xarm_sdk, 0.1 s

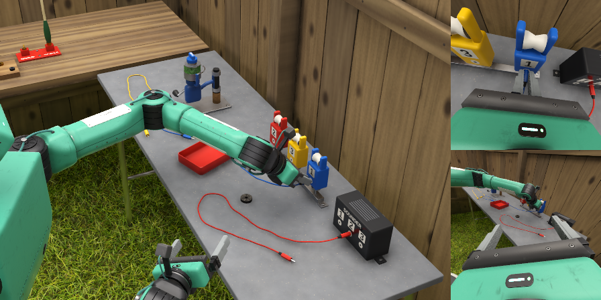R 537 -37 210, 31 95 -7, 89 -26 37, 110. L 797 374 77, 68 34 -65, 46 -89 1, 10. Base. Camera 633 -1029 1153, -3 82 -57, 100 4 0
right.set_servo_cartesian([536.8, -36.9, 209.6, 101.0, -67.7, 152.0])
right.set_gripper_position(850)
left.set_servo_cartesian([796.5, 374.1, 76.8, 179.4, -49.4, 27.6])
left.set_gripper_position(76)
base.move(0.0, 0.0, 0.0)

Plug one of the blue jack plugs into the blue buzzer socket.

right.set_servo_cartesian([536.4, -37.1, 209.8, 100.8, -67.6, 152.2])
left.set_servo_cartesian([795.5, 373.5, 77.6, 179.4, -49.3, 27.6])
left.set_gripper_position(323)
base.move(-0.1, 0.0, 0.0)
